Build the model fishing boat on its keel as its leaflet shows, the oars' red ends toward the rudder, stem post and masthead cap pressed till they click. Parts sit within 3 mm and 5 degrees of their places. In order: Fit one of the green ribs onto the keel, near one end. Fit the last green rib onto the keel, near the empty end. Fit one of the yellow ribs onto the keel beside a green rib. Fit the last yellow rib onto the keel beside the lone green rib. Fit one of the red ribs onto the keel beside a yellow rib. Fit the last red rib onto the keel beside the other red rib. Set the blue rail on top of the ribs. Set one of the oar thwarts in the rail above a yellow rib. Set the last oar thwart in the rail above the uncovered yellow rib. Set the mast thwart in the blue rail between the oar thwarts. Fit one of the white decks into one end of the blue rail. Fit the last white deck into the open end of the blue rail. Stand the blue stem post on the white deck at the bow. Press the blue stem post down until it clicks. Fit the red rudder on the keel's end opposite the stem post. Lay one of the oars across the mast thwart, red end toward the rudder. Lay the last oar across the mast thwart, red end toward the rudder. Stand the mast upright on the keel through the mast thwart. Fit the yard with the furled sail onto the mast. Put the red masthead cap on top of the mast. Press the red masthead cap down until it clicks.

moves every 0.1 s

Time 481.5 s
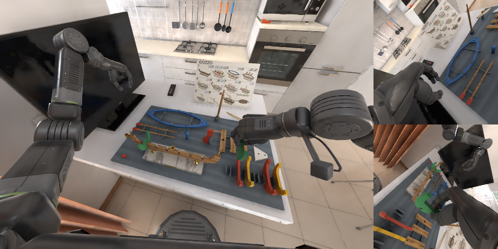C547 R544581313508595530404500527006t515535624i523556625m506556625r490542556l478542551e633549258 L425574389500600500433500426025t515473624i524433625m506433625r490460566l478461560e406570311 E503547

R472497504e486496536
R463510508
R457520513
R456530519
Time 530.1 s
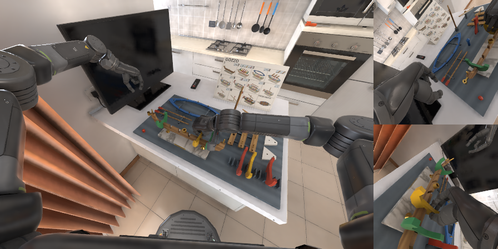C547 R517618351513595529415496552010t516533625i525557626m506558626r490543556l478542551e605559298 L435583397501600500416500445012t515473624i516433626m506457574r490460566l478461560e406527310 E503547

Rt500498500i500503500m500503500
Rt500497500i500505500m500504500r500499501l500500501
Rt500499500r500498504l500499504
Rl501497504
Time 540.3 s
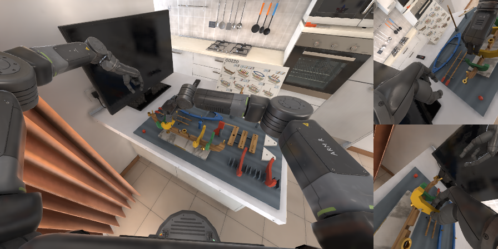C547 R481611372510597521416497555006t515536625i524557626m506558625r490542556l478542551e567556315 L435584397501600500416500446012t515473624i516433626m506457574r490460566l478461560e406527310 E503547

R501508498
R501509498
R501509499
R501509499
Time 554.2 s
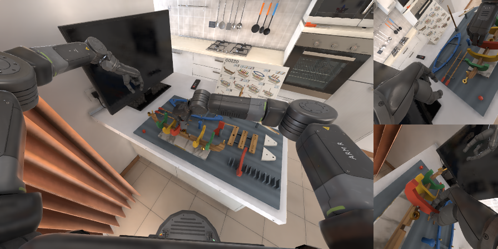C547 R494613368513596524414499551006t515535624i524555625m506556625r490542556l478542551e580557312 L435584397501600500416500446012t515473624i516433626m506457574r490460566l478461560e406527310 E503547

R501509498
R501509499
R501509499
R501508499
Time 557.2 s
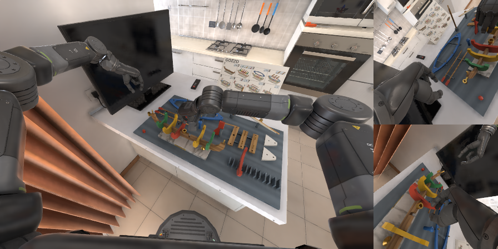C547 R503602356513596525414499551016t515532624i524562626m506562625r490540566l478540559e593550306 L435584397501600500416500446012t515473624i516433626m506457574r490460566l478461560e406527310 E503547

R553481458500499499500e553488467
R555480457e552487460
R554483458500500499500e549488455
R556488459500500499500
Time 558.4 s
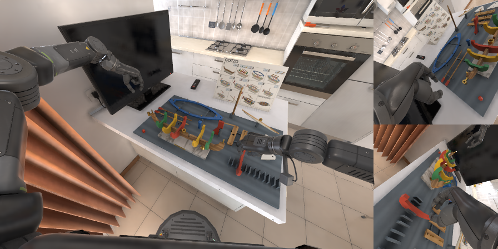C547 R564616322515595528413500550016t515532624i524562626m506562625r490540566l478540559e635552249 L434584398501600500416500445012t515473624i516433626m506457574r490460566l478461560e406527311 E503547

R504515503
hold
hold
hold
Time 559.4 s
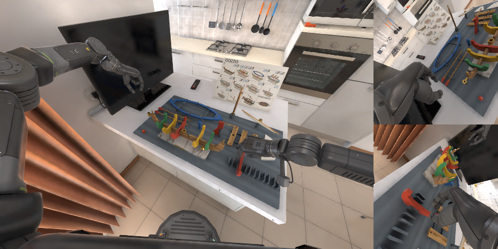C547 R565621323516595527413500550016t515532624i524562626m506562625r490540566l478540559e635553249 L435584398501600500416500446012t515473624i516433626m506457574r490460566l478461560e406528311 E503547

hold
hold
hold
R499502500499498500500
R499505501499496500500
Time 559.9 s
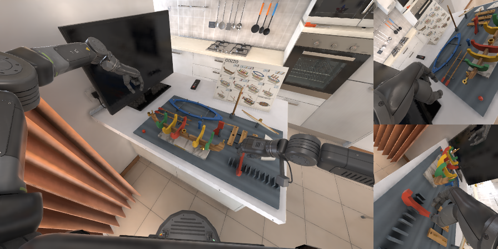C547 R564621323515595527413500549016t515532624i524562626m506562625r490540566l478540559e634553250 L435584398501600500416500446012t515473624i516433626m506457574r490460566l478461560e406527311 E503547

R501509503
R502513503
R502516503
R502516504
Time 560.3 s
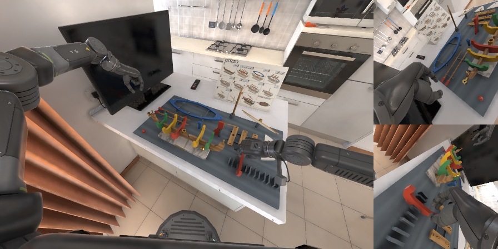C547 R565626325515595527412500547016t515532624i524562626m506562625r490540566l478540559e634554252 L435584398501600500416500445012t515473624i516433626m506457574r490460566l478461560e406528311 E503547

R502515503
R502511503
R501506501
hold
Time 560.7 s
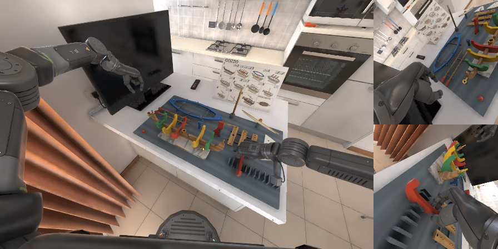C547 R566631326514595527412500547016t515532624i524562626m506562625r490540566l478540559e633556254 L434584398501600500416500445012t515473624i516433626m506457574r490460566l478461560e406527311 E503547

hold
Rt500503500i500496500m500497500
Rt500505500i500494500m500495500
Rt500505500i500494500m500495500
Rt500505500i500494500m500495500
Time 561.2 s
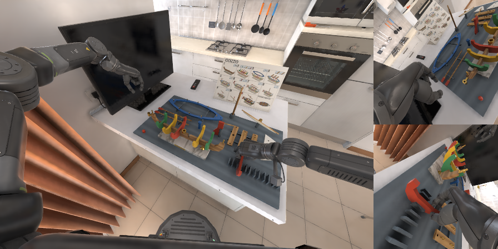C547 R566631326515595527412500547008t515535625i524558626m506558626r490540566l478540559e633556254 L434584398501600500416500445012t515473624i516433626m506457574r490460566l478461560e406527311 E503547

Rt500499500i500499500m500497500
Rt500505498i499497498m500498498r500500499
Rt501511497i498495498m499497498r500500497l501500498
Rt501511496i499495498
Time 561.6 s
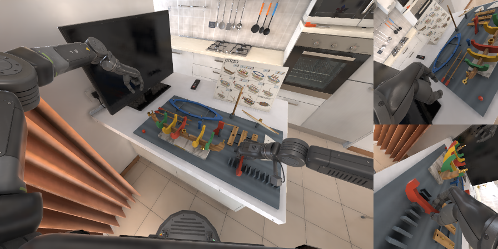C547 R566631326515595527412500547007t515535625i524556626m506557625r490540565l479540559e633556254 L434584398501600500416500445012t515473624i516433626m506457574r490460566l478461560e406527311 E503547

Rt501510497r500500497l501500497
Rt501509497m500496498r500500497
Rr500500497l500500498
Rr500500497l500500498
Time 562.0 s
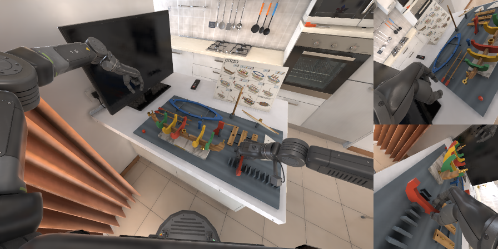C547 R566631326515595527412500547006t515536624i524556626m506557625r490540560l479540555e633556254 L435584398501600500416500446012t515473624i516433626m506457574r490460566l478461560e406527311 E503547

hold
Rr500501497l500501498
R499496498
R498489496
R494477494r499501498l500501498
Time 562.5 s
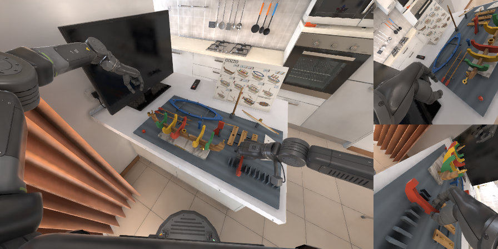C547 R566630326515595527412500547006t515536624i524556626m506557625r490541558l479541553e634555253 L435584398501600500416500446012t515473624i516433626m506457574r490460566l478461560e406527311 E503547

R489461493
R483449494
R474439498r500502499
R466437505
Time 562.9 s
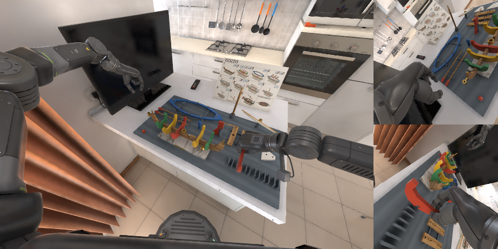C547 R559611324514595527412500547006t515536624i524556626m506557625r490542556l478542551e634552253 L434584398501600500416500445012t515473624i516433626m506457574r490460566l478461560e406527311 E503547

R461439512e487481543 Le501501502
R455448519e480478553
R450459527500501500500
R446478533
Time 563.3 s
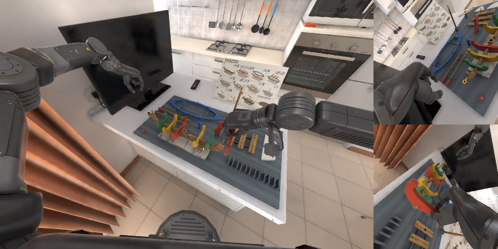C547 R542590332515595527412500547006t515536624i524556626m506557625r490543556l478542551e626544274 L435585398501600500416500446012t515473624i516433626m506457574r490460566l478461560e406528311 E503547

R446499538500501500500
R447515539
R449523540501501500500e450507548
R453526538
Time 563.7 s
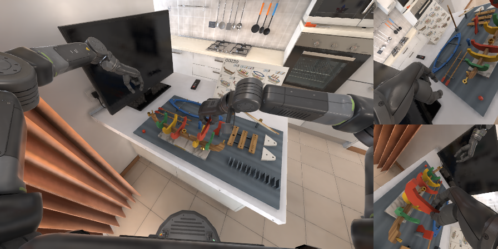C547 R520593348515595526412501548006t515536624i524556626m506557625r490543556l478542551e607544297 L435584397501600500416500445012t515473624i516433626m506457574r490460566l478461560e406527310 E503547

R461529532501501500500
R471530523
R483529514
R493522507
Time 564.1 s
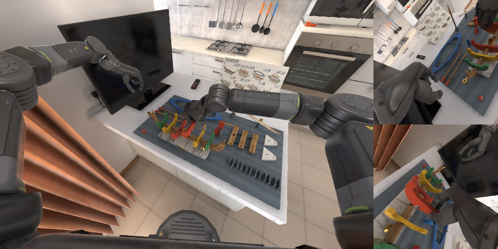C547 R507604359516595526413501549006t515536624i524556626m506557625r490543556l478542551e594549306 L435584397501600500416500445012t515473624i516433626m506457574r490460566l478461560e406527310 E503547

R499513502501500501500
R502505500
hold
hold
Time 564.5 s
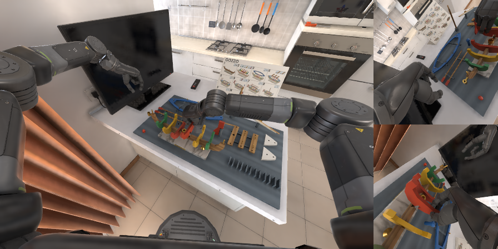C547 R506608359515595526413500549006t515536624i524556626m506557625r490543556l478542551e593552306 L435584397501600500416500445012t515473624i516433626m506457574r490460566l478461560e406527310 E503547

hold
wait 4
R502499499
hold
hold
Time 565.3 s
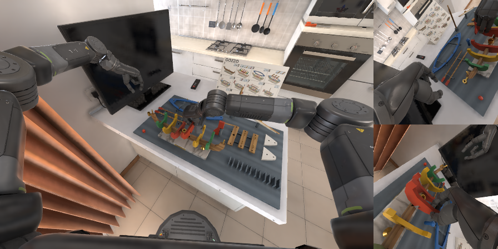C547 R507608360515595527413500549006t515536624i524556626m506557625r490543556l478542551e593552306 L435584397501600500416500446012t515473624i516433626m506457574r490460566l478461560e406527310 E503547

hold
R502500499500501502500
R503502500499501504500
R503504500499501504500
R502506500499500503500
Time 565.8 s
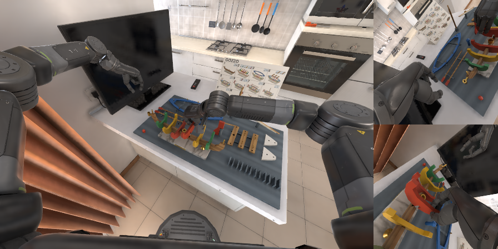C547 R507609360512596526414498550006t515536624i524556626m506557625r490543556l478542551e594554305 L435584397501600500416500446012t515473624i516433626m506457574r490460566l478461560e406527310 E503547

R501508499
R500509499i498494498m500497499
R500509499
R500510499
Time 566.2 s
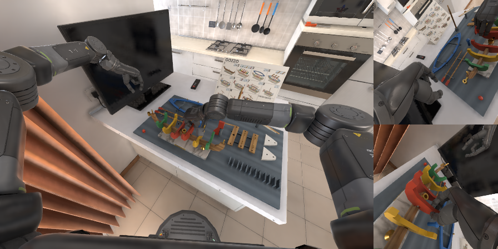C547 R507613360511596525413497550006t515536624i523556626m506557625r490543556l478542551e594556305 L435584397501600500416500445012t515473624i516433626m506457574r490460566l478461560e406527310 E503547

R501510499
R501509499
R501509498
R501508498
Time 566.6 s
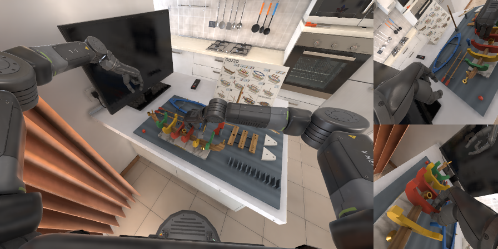C547 R507617360511596525413497550006t515536624i523556626m506557625r490543556l478542551e594559305 L435584397501600500416500446012t515473624i516433626m506457574r490460566l478461560e406527310 E503547

R501504499
hold
hold
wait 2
Rt500504499i500497499m500498499
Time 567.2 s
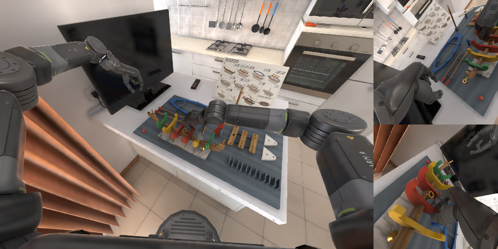C547 R507619360511596525413497550006t515536624i523556626m506557625r490543556l478542551e594560305 L435584397501600500416500446012t515473624i516433626m506457574r490460566l478461560e406527310 E503547

Rt499500500i500499500m500499500
Rt500499500i500501500m500501500
Rt500499500i499502500m500502500
Rt500498500i500503500m500503500
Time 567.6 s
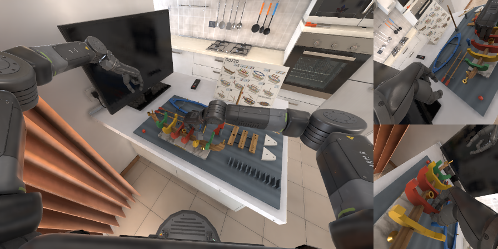C547 R507619360511596525413497550009t515534625i523558626m507558625r490543556l478542551e594560305 L435584397501600500416500445012t515473624i516433626m506457574r490460566l478461560e406527310 E503547

Rt500497500i500503500m500503500
Ri500504500m500503500r500499502l500499501
Rt500499500r500498504l500499504
Rr500497505l500499503
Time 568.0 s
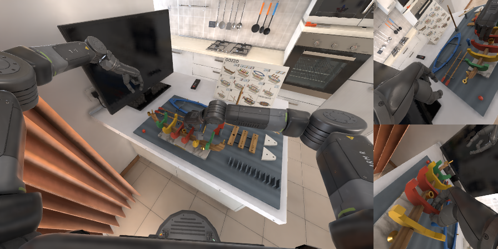C547 R507619360511596525413497550016t515531625i523562626m507562625r490542558l478541552e594560305 L435584397501600500416500445012t515473624i516433626m506457574r490460566l478461560e406527310 E503547

Rr500499506l501499505
R500496498l500500503e499495501
R500490496r500501503l500500503
R498481494r500500502
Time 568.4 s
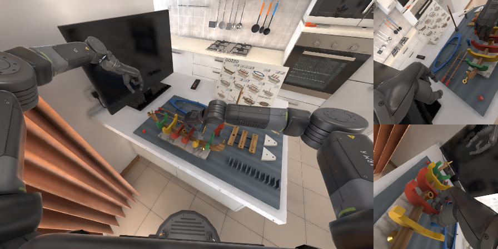C547 R507617360511596525413497550016t515531625i523563626m507562625r490541564l478540557e594558305 L435584397501600500416500446012t515473624i516433626m506457574r490460566l478461560e406527310 E503547

R498472492r500500502
R498470492500502501500t500496500i501504500m500505500l501500501
R500475496499505501500r500499501
R502482503498509502500
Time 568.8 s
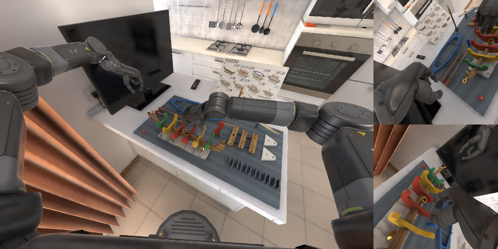C547 R506607357511596524415496553022t515529625i524566626m507566625r490541566l479540559e595554305 L435584397501600500416500446012t515473624i516433626m506457574r490460566l478461560e406527310 E503547

R504485510496515504500l500499501
R507485516495522506500
R509483519494527507500e493493504
R509481522494529507500
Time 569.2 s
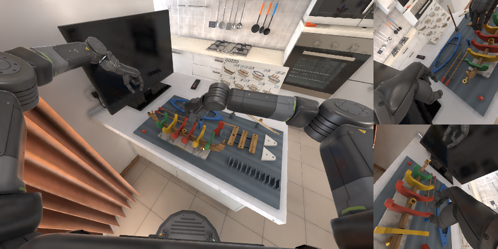C547 R508601363509598515434495575024t514528625i524567626m507567625r490540566l478539559e593552306 L435584397501600500416500446012t515473624i516433626m506457574r490460566l478461560e406527310 E503547

R509480522493530507500
R509482520493529507500
R509483518495526506500
R507489514496520505500
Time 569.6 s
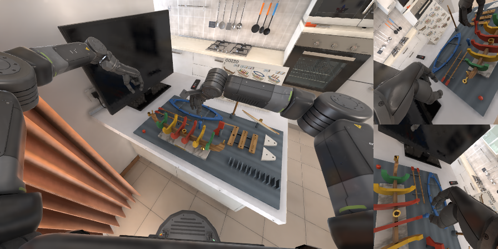C547 R511594371503600503469498595024t514528625i524567626m507567625r490540566l478539559e588549309 L435584397501600500416500445012t515473624i516433626m506457574r490460566l478461560e406527310 E503547

R505497509498513503500
R504502504499507501500
hold
hold
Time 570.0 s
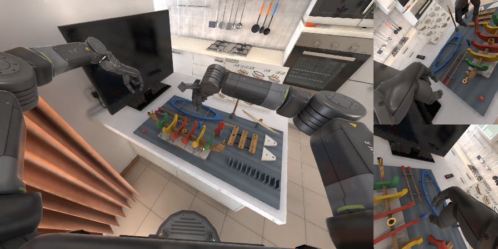C547 R513594374500600500481500598024t514528625i524567626m507567625r490540566l478539559e586549309 L435584397501600500416500446012t515473624i516433626m506457574r490460566l478461560e406527310 E503547

R501499498500500500500
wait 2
L502499499501500500500
L505501501502501500500
L510503503504503499500
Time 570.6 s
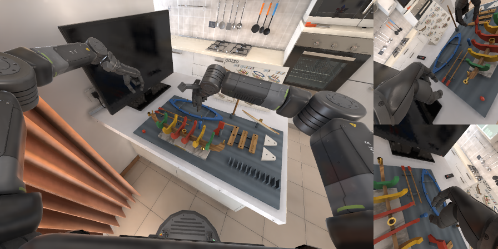C547 R513594374500600500481500598024t514528625i524567626m507567625r490540566l478539559e586549310 L436585398501600502416502446012t515473624i516433626m506457574r490460566l478461560e406527310 E503547

L516505505506504499500
L520507506509505498500
L525508508511506497500
L528509510514506497500
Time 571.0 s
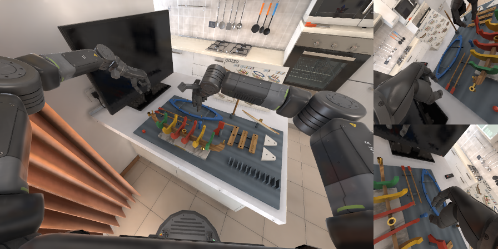C547 R513594374500600500481500598024t514528625i524567626m507567625r490540566l478539559e586549310 L444588402505599514412511454012t515473624i516433626m506457574r490460566l478461560e406530311 E503547

L533507512516506497500
L536506512518506496500
L539503512520506496500
L540500512522505495500
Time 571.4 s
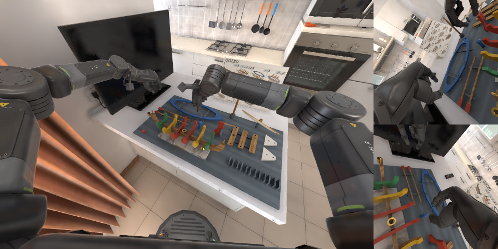C547 R513594374500600500481500598024t514528625i524567626m507567625r490540566l478539559e586549309 L459591408512592538410526466012t515473624i516433626m506457574r490460566l478461560e406535312 E503547

L541496512524503495500
L539493512526501495500
L534489511526498495500
L528487511526495496500
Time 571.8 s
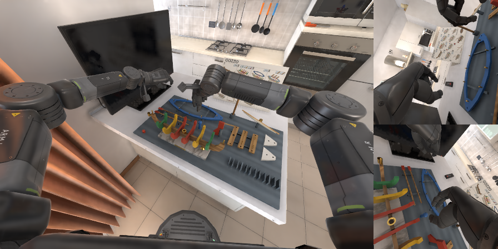C547 R513594374500600500481500598024t514528625i524567626m507567625r490540566l478539559e586549309 L474587415518572567412542478012t515473624i516433626m506457574r490460566l478461560e405545313 E503547

L520487510525490497500
L511488509523486499500e502531500
L501490507520482501500e502530499
L490492505515479503500e502533497
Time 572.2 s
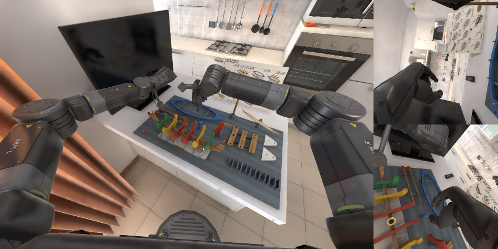C547 R513594374500600500481500598024t514528625i524567626m507567625r490540566l478539559e586549309 L477582420502548588417550475012t515473624i516433626m506457574r490460566l478461560e405556313 E503547

L480495504508475503500e503530497
R500498499 L471495505499472499500e506522499
L468499505489471492500e510512503
L472500505482473485500e513501506
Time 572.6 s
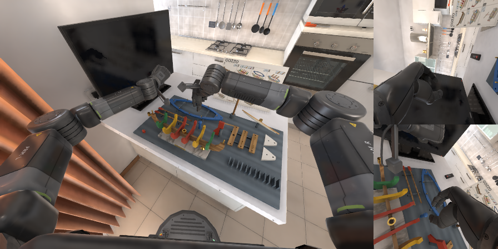C547 R512594374500600500481500598024t514528625i524567626m507567625r490540566l478539559e586549310 L464581422472554579436551442013t515473624i516433626m506457574r490460566l478461560e407565312 E503547

L480501502478477481500e515492509
L488500497477480480500e515488509
L491499489475483481500e512487508
L491499481473488484500e508492505
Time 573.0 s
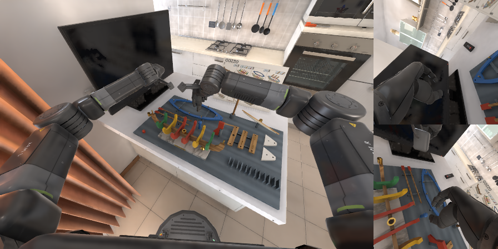C547 R512594374500600500481500598024t514528625i524567626m507567625r490540566l478539559e586549309 L458583419473584547468538413013t515473624i516433626m506457574r490460566l478461560e412561315 E503547

L488495474473495488500e502499501
L486492470476502492500e497503498
L484490469480507495500e494506496
L485487470483510496500e494505496
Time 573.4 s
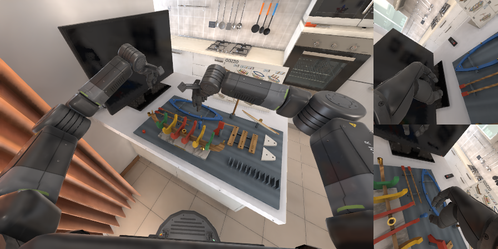C547 R512594374500600500481500598024t514528625i524567626m507567625r490540566l478539559e586549310 L453581406484597518467512406013t515473624i516433626m506457574r490460566l478461560e410562314 E503547

L486487471486512496500e493505496
L488486472488514495500e493504496
L489486473490515495500e494506495
L489485476493514495500e495503497
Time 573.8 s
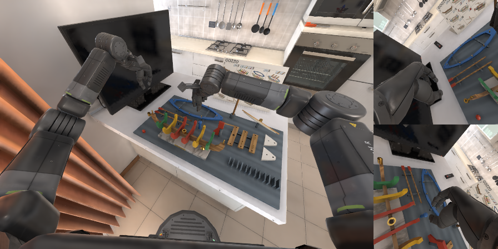C547 R513594374500600500481500598024t514528625i524567626m507567625r490540566l478539559e586549310 L448576395493600505449501414013t515473624i516433626m506457574r490460566l478461560e407564312 E503547

L490487478495513496500e496504497
L491488481496512496500e497503498
L493489483497511497500e498503498
L494491486498508497500e498501499
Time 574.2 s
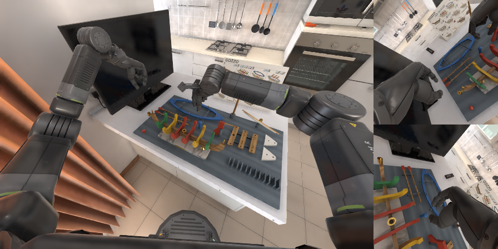C547 R513594374500600500481500598024t514528625i524567626m507567625r490540566l478539559e586549310 L445572388498600501436500423013t515473624i516433626m506457574r490460566l478461560e405566311 E503547

L497493490499506498500e499499500
R501499499 L498495494499504499500
hold
L500498498
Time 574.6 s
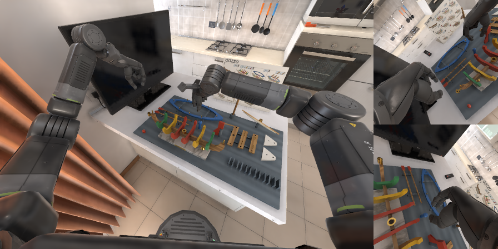C547 R513594374500600500481500598024t514528625i524567626m507567625r490540566l478539559e586549310 L444570386500600500433500426013t515473624i516433626m506457574r490460566l478461560e404566310 E503547

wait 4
L502499498
hold
hold
hold
Li499499500
Lt500506501i500493501m500499503
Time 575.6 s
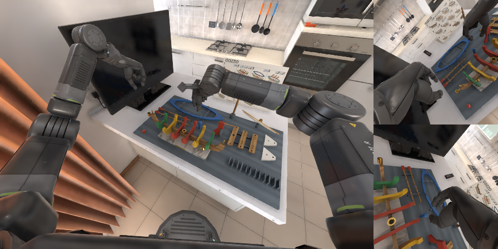C547 R513594374500600500481500598024t514528625i524567626m507567625r490540566l478539559e586549310 L444571386500600500433500426013t515473624i515433626m506457574r490460566l478461560e404566310 E503547

Lt500518502i500480502m499495524
Lt500530500i506469500m498472545
Lt500531498i508473498m498446544
Lt500521497i506482497m500451525
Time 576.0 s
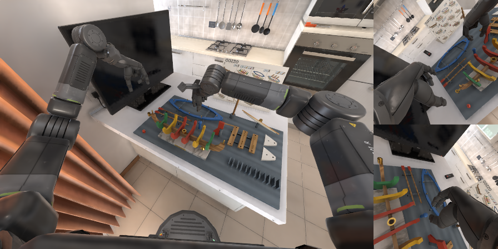C547 R513594374500600500481500598024t514528625i524567626m507567625r490540566l478539559e586549310 L444571386500600500433500426070t515501626i520403626m504430620r490460566l478461560e404566310 E503547

Lt500511497i503492498m503471505
Lt500504499i501496499m502484499
hold
hold
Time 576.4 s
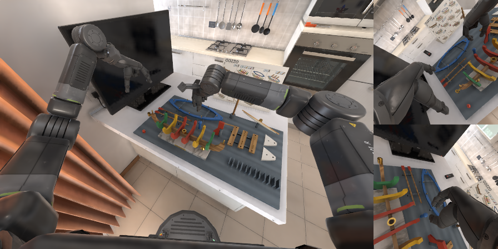C547 R513594374500600500481500598024t514528625i524567626m507567625r490540566l478539559e586549310 L444571386500600500433500426096t515512623i523394624m506395625r490460566l478461560e404566310 E503547

hold
B501501498
B509505487
B521512469
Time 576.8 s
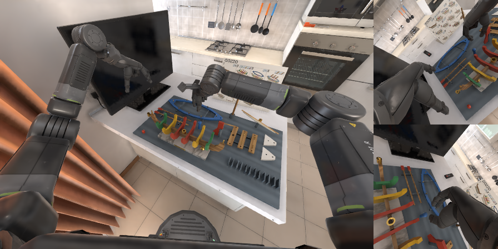C547 R512594375500600500481500598024t514528625i524567626m507567625r490540566l478539559e586550311 L444570386500600500433500426096t515512623i523394624m506394625r490460566l478461560e404566312 E503547

B533518451
B540521441
B542522440
B538520446
